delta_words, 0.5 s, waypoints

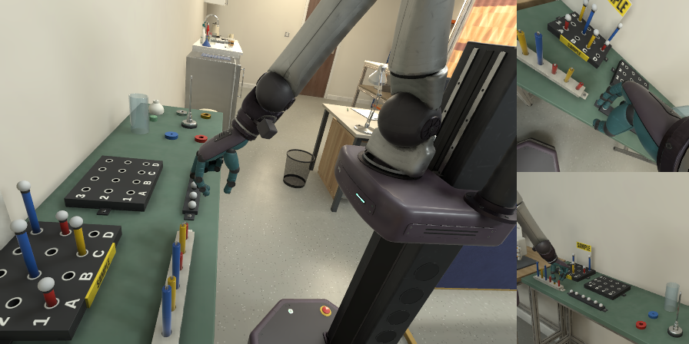R -40 328 514, 9 100 1, -99 9 -11, 29, tips 15 25 125, 24 69 126, 7 69 125, -10 40 66, -22 39 59. Base. Camera 1283, 7 47 88, 99 -15 0

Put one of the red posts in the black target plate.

R left 46 down 48 near 73 tipleft 5 close 1t500500500i500500499m500500500r500500500l500500500 B500500500
